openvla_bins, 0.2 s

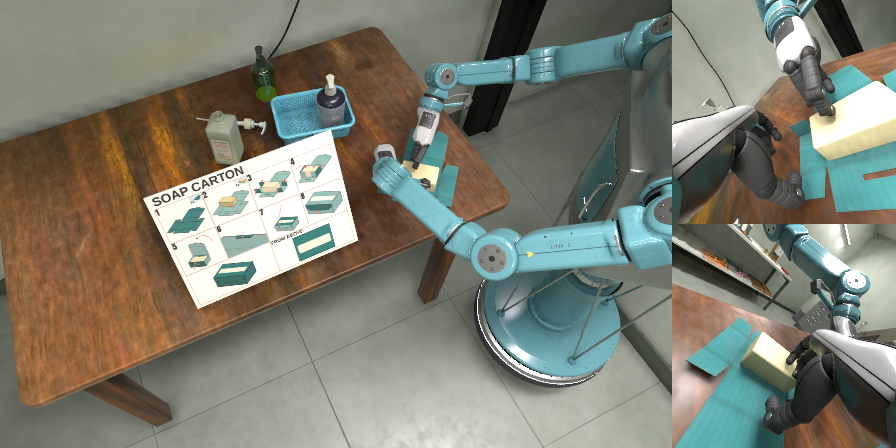R 225 -172 1323, -8 66 74, -40 66 -64, 37, tips 15 11 113, 15 82 113, 6 44 74. L 126 -139 1304, -1 33 94, 10 94 -32, 36, tips 15 -11 112, 15 -82 113, 6 -43 74. Base. Camera 1083, -1 -52 -86

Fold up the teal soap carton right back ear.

128 128 128 128 128 128 98 128 128 128 128 128 128 128 128 128 128 128 128 128 128 128 96 128 128 128 128 128 128 128 128 128 128 128 128
